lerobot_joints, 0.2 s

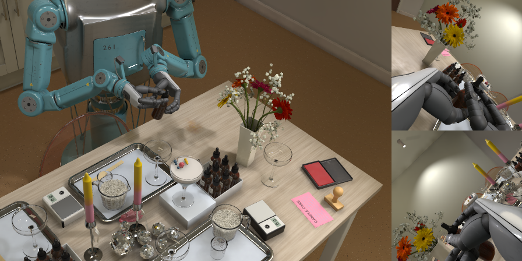R joints 25 21 -47 131 -25 -44 135, 485 18 976, 42 91 3, 91 -42 -2, 7, tips 17 31 124, 17 61 125, 6 45 62. L joints 27 15 -56 136 -33 -82 143, 477 15 937, 69 -71 -16, -65 -70 29, 31, tips 14 -22 124, 21 -68 125, 4 -68 125. Torso joints 215. Camera 1614 -578 1987, -63 41 -67, 47 88 9
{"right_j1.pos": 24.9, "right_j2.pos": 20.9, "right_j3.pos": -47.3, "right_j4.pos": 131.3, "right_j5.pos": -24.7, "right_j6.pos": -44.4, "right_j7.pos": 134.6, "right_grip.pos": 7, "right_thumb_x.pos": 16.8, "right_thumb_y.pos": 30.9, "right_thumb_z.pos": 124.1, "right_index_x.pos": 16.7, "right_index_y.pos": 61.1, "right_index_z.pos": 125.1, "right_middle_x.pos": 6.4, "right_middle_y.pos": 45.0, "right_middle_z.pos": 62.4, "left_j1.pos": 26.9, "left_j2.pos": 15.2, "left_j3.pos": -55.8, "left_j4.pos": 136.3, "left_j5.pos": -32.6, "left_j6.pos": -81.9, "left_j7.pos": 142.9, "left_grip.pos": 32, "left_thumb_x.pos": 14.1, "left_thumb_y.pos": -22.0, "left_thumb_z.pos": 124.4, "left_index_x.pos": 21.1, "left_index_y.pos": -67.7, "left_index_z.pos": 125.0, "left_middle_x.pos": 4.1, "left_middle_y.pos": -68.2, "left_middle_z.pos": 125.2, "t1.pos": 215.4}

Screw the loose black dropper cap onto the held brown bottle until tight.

{"right_j1.pos": 24.8, "right_j2.pos": 20.9, "right_j3.pos": -47.3, "right_j4.pos": 131.3, "right_j5.pos": -24.7, "right_j6.pos": -44.3, "right_j7.pos": 134.6, "right_grip.pos": 0, "right_thumb_x.pos": 18.3, "right_thumb_y.pos": 46.0, "right_thumb_z.pos": 119.9, "right_index_x.pos": 18.3, "right_index_y.pos": 45.9, "right_index_z.pos": 119.7, "right_middle_x.pos": 6.3, "right_middle_y.pos": 45.1, "right_middle_z.pos": 62.4, "left_j1.pos": 26.9, "left_j2.pos": 15.1, "left_j3.pos": -55.7, "left_j4.pos": 136.3, "left_j5.pos": -32.6, "left_j6.pos": -81.9, "left_j7.pos": 142.8, "left_grip.pos": 17, "left_thumb_x.pos": 17.0, "left_thumb_y.pos": -39.5, "left_thumb_z.pos": 120.3, "left_index_x.pos": 20.3, "left_index_y.pos": -56.4, "left_index_z.pos": 122.1, "left_middle_x.pos": 4.3, "left_middle_y.pos": -61.7, "left_middle_z.pos": 123.1, "t1.pos": 215.5}
